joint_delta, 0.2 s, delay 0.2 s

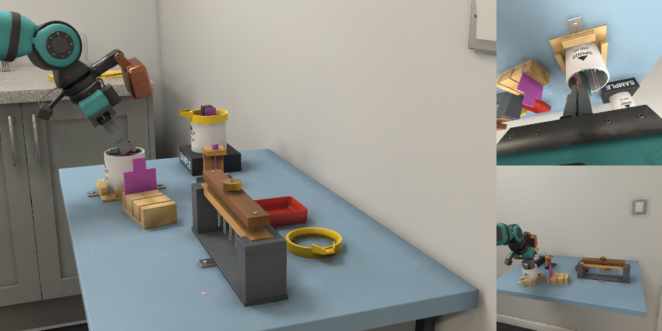R joints -19 -18 122 -7 46 14, 556 151 937, 50 8 -86, -15 99 0, 1. Camera 580 -1063 1238, 17 95 -28, 98 -18 -1

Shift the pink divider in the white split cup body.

R500497484503519496499
